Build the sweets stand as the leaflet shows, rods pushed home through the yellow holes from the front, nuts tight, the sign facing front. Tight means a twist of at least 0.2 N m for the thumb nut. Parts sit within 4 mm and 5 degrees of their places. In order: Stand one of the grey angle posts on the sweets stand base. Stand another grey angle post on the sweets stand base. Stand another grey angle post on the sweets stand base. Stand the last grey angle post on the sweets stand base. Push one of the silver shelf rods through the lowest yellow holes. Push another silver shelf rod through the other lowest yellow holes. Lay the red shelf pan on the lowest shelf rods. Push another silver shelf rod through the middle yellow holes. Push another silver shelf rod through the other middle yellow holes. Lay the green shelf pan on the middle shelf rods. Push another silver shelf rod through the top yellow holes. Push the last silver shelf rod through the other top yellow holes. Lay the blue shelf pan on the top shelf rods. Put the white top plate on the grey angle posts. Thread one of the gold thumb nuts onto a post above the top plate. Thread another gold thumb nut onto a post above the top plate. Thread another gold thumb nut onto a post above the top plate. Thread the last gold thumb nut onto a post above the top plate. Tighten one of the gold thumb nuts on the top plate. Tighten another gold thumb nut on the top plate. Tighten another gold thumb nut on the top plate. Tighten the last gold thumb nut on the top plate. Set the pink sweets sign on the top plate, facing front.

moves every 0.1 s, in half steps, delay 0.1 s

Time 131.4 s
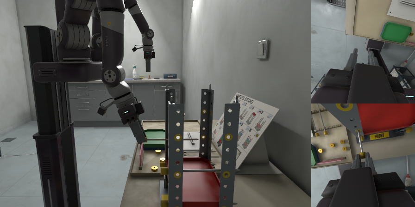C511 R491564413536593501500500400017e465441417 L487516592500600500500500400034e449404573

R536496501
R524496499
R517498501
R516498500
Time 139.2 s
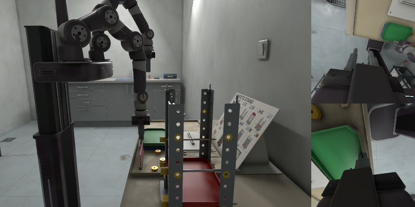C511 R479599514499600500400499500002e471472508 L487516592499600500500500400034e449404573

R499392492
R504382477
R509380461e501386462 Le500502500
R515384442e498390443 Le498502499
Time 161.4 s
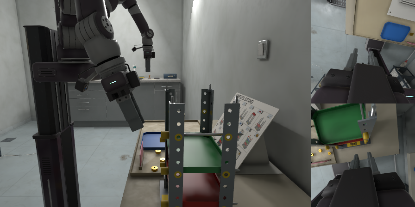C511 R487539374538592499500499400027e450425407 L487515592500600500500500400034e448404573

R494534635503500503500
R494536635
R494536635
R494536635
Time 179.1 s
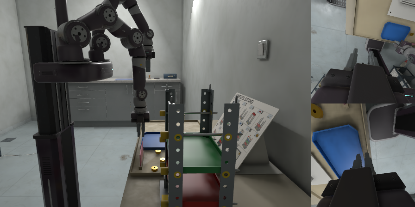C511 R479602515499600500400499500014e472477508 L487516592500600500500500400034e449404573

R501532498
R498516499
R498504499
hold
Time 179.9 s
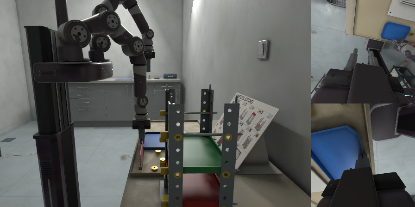C511 R479608515499600500400499500002e472481508 L487516592500600500500500400034e449404573

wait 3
R497472497
R497442497
R500410497
R501390490
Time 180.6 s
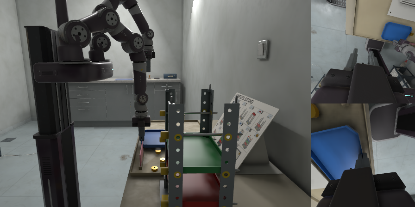C511 R479600514499600500400499500002e471471508 L487516592499600500500500400034e449404573

R505380475
R508378460
R512380445
R517382433
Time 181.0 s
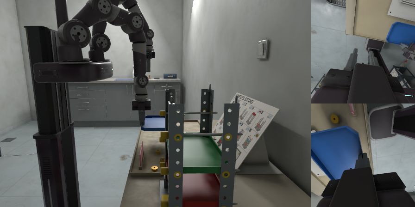C511 R481575509500600501400500500002e472445501 L487516592499600500500500400034e449404573

R517386426499500502500
R516388425
R514388423
R517386423497500503500
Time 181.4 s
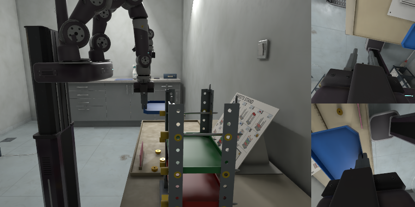C511 R485551495499600501400499500002e470423486 L487516592499600500500500400034e449404573

R520384423
R520386423
R522392417
R526400410497500497500
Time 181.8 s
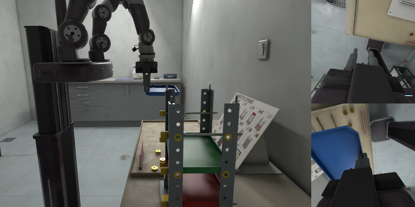C511 R489527479498600501400498500002e457407470 L487516592500600500500500400034e449404573

R529416397496500492500
R532434383496502486500
R534454375497502482500
R535468368498500480500
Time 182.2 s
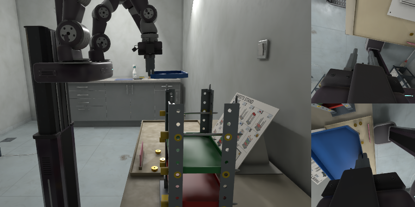C511 R496512458505600501400505500002e448401460 L487516592500600500500500400034e449404573

R533480364498500477500
R530490364496500476500
R526500363496502476500
R521506362498502475500
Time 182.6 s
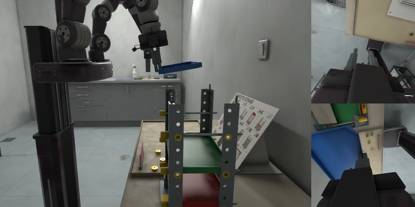C511 R503509430520598502402520500002e448402448 L487516592500600500500500400034e449404573

R519512362496502473500
R517514361496500473500
R516514362496500473500
R516514368498502475500
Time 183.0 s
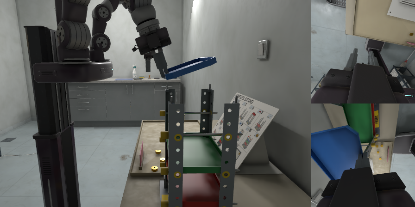C511 R507512402537593502407537500002e450410432 L487516592500600500500500400034e449404573

R513512388498502477500
R508506415497502482500
R503500453
R500496484
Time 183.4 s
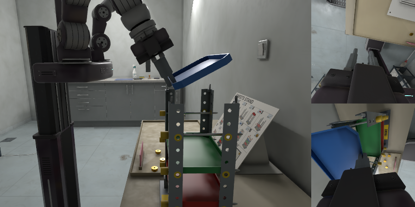C511 R510515381549587501413549501002e450418421 L487516592500600500500500400034e449404573

hold
hold
R499496502500500497500
hold
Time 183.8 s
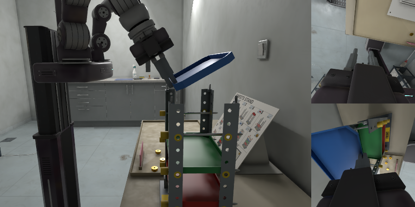C511 R510515380549587500413549500002e450418421 L487516592500600500500500400034e449404573

hold
hold
hold
R497496503
R496496505
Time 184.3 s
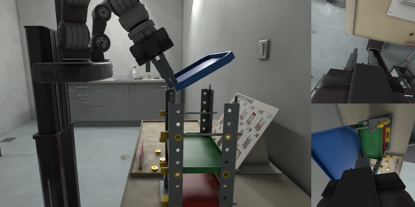C511 R510515380550587500413550500002e450418421 L487516592500600500500500400034e449404573

hold
R497496503
hold
hold
R499520502
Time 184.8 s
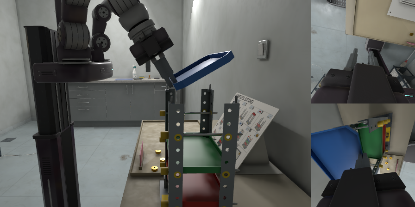C511 R510515381550587500413550500002e450417422 L487516592500600500500500400034e449404573

R499542502
R496554502503500500500
R494552501
R490550499
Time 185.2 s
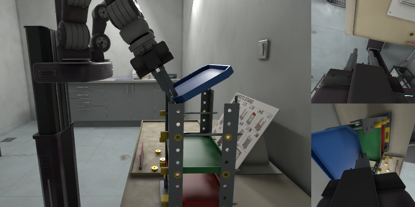C511 R510525381550587501413550501002e453424418 L487516592500600500500500400034e449404573

R484548500
R486540501
R490534502500500500500
R495524503499500510500
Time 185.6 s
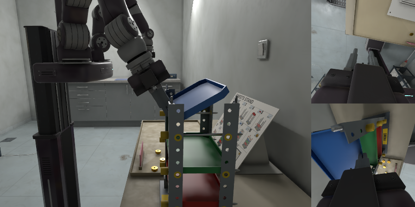C511 R508535380550587501413550501002e454430415 L487516592500600500500500400034e449404573

R497516503499500520500
R497506503500500516500
hold
hold
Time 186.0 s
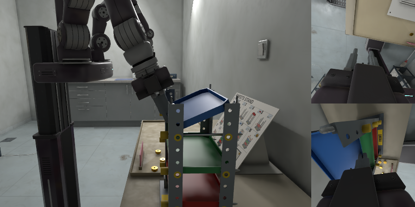C511 R508538381541591501409541501002e457430414 L487516592499600500500500400034e449404573

hold
R497496500
hold
R499498502500500500500
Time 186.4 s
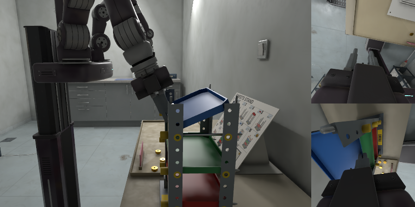C511 R507537381541591501409541501002e457430414 L487516592500600500500500400034e449404573

R497496503499500510500
R497496503501500524500
R499494502500500528500
R497496500500500528500
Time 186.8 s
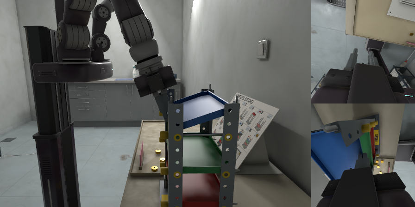C511 R507537381528596501404528501002e461429415 L487516592500600500500500400034e449404573

R497496500499500526500
R494496501498500524500
R496496502499500523500
R496496502499500523500
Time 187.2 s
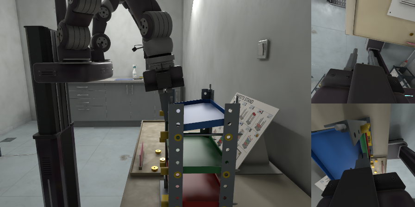C511 R507537381509600501400509501002e466432416 L487516592500600500500500400034e449404573

R499502502499500517500
R499512502499500510500
R497512503
hold
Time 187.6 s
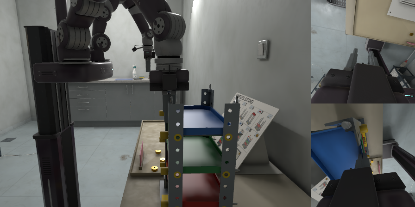C511 R507539380500600501400500501002e469435416 L487516592500600500500500400034e449404573

hold
hold
R499498502500500500514
hold
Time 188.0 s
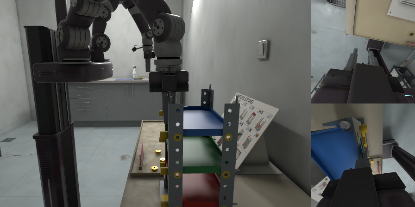C511 R507539381500600501400500501002e469435416 L487516592500600500500500400034e449404573

hold
hold
R496494502
R492474501
R482456500
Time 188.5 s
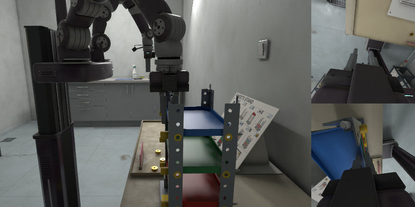C511 R507539381500600501400500501016e468434416 L487516592500600500500500400034e449404573

R449460502
R415476502
R396486500
R393490500
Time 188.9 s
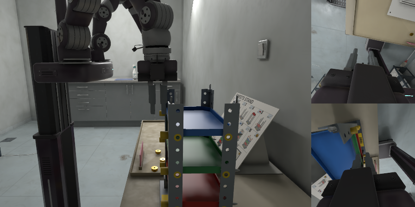C511 R494532380501600501400501501016e459424417 L487516592499600500500500400034e449404573

R403492500
R421494502
R452496502
hold
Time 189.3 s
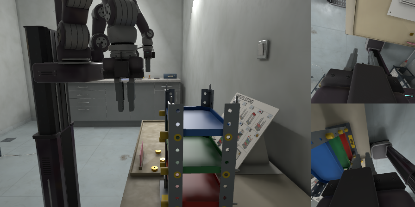C511 R476530381501600501400501501016e450419417 L487516592500600500500500400034e449404573

hold
hold
R497498500
hold
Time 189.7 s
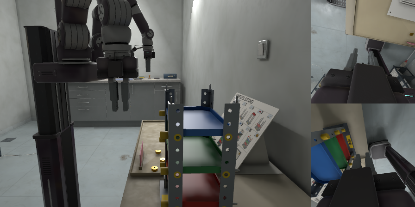C511 R476531381500600501400500501016e450419417 L487516592500600500500500400034e449404573

R496498499
hold
hold
hold
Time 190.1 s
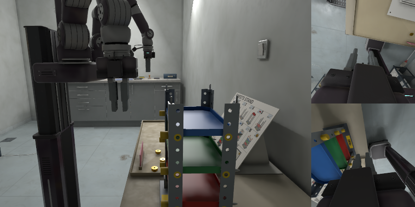C511 R475531380500600501400500501016e450419417 L487516592500600500500500400034e449404573

B501504500
B503516500
B505531499
B507544499
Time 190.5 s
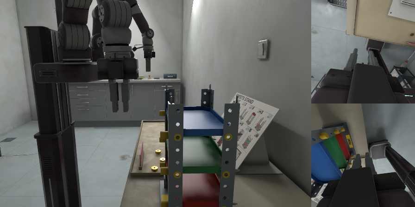C511 R476531385500600502400500501016e451419423 L488515596500600501500501400034e450404579

B508552499
B509554499
B508549499
B506538499
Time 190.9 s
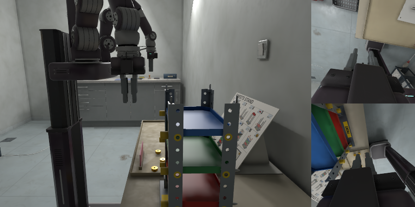C511 R480530410500600500400500501016e455419445 L492516621499600499500499400034e454404601

B504522499
hold
hold
hold
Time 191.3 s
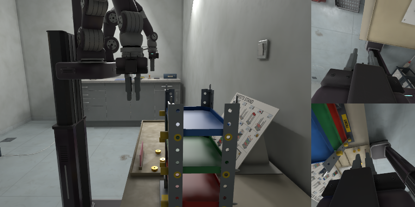C511 R480531413500600501400500501016e456420449 L493516625500600500499500400034e455404606

hold
hold
hold
hold
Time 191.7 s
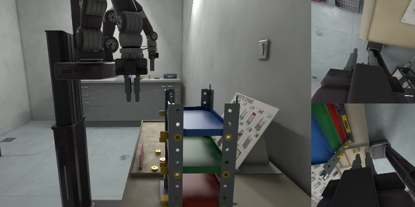C511 R480530414500600501400500501016e456419450 L493516625500600500499500400034e455404606

hold
hold
R504514529500500500514
R512528567
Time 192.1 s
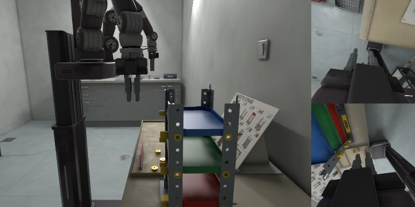C511 R481532415500600501400500501018e456419451 L493515624500600500499500400034e455404606

R519538599
R522546617
R525552623500500500500
R531552619
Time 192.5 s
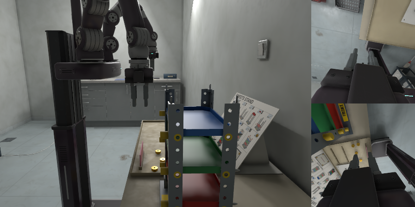C511 R486542438500600500400500501030e465421458 L493516625500600500499500400034e455404606

R540552617
R550552615
R558552611
R567552608
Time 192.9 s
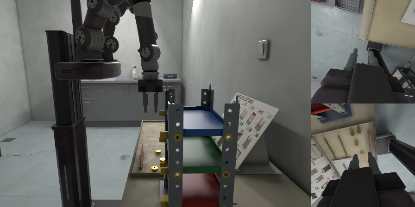C511 R496553461499600500400499501030e479428470 L493516625500600500499500400034e455404606

R575550604
R580548601
R581548599503498497500
R581548599
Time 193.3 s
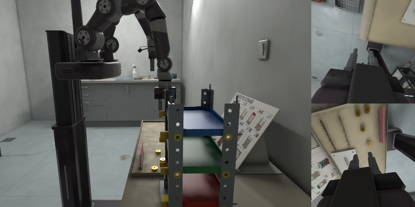C511 R513564482499600500400499501030e491440486 L494516625500600500499500400034e455404606

R581548599
R583548598
R583550598
R580550598
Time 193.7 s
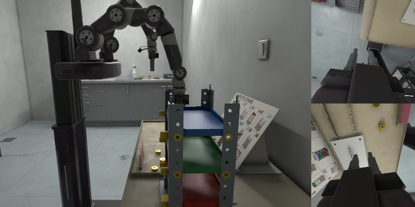C511 R530575502499600499400499501030e499455501 L493516625500600500499500400034e455404606

R577550592
R569550583501498498500
R546556557
R524558528
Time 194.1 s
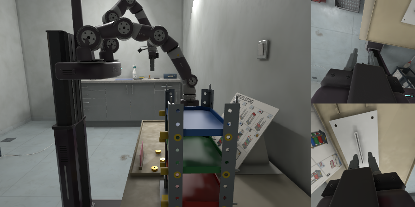C511 R544586519498600499400498500030e501474511 L494516625500600500499500400034e455404606

R509538508
R503514500
hold
hold
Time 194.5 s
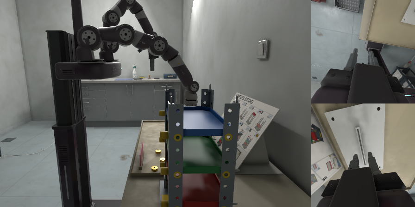C511 R545592520499600500400499500030e501481512 L493516625500600500499500400034e455404606

hold
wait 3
R500498497
hold
hold
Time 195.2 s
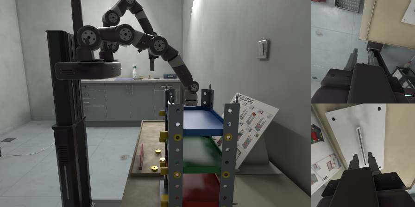C511 R546592520499600500400499500030e501481511 L493516625500600500499500400034e455404606

hold
R500524500
R500550500
R500556500
R500544500
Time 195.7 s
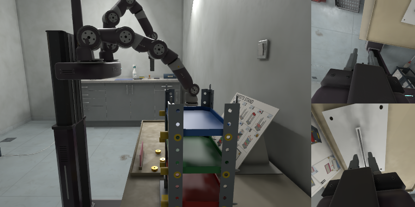C511 R546598520499600500400499500030e500491511 L493516625500600500499500400034e455404606

R498536499
R498530499
R498516499
hold
